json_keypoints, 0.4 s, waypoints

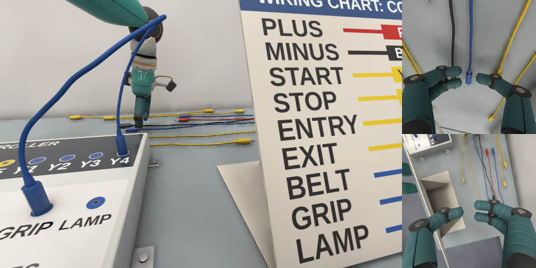R 600 -222 1150, 1 31 -95, 100 -3 0, 17, tips 0 -18 130, 12 16 130, -12 16 131. L 647 170 827, 10 22 -97, -97 -18 -14, 23, tips 0 20 130, 12 -19 131, -12 -19 131. Base. Head 0 23. Camera 193 0 985, 92 0 -39, 0 -100 0
{"right": {"points": [599.1, -258.7, 1264.0, 581.3, -221.1, 1149.9, 618.3, -222.2, 1149.8], "thumb": [0.0, -17.8, 129.6], "index": [11.5, 16.5, 130.4], "middle": [-11.5, 16.2, 131.0]}, "left": {"points": [634.9, 144.1, 943.4, 626.4, 166.5, 823.9, 667.9, 174.3, 830.0], "thumb": [0.0, 20.3, 129.8], "index": [11.5, -19.5, 130.6], "middle": [-11.5, -19.4, 130.6]}, "base": [0.0, 0.0, 0.000], "head": [0.001, 0.401]}

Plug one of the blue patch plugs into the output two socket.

{"right": {"points": [598.8, -258.2, 1264.1, 581.0, -220.6, 1150.0, 617.8, -221.7, 1149.9], "thumb": [0.0, -17.7, 129.6], "index": [11.5, 16.5, 130.2], "middle": [-11.5, 16.1, 131.1]}, "left": {"points": [634.2, 143.6, 936.4, 626.2, 166.3, 816.9, 667.5, 174.1, 823.2], "thumb": [0.0, 20.4, 129.8], "index": [11.5, -19.6, 130.6], "middle": [-11.5, -19.9, 130.5]}, "base": [0.0, 0.2, 0.000]}
